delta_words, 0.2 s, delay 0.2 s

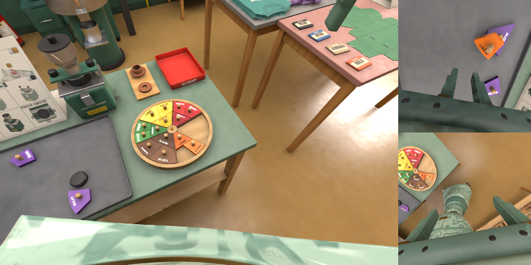R 220 112 224, 0 100 0, 100 0 -7, 110. L -621 507 138, -4 100 2, -34 -4 94, 28. Base. Camera 1397, 0 85 53, 100 0 0

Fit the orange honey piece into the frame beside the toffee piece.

R right 0 L left 36 down 3 away 11 tipnear 1 cw 31 tipleft 31 B500500500
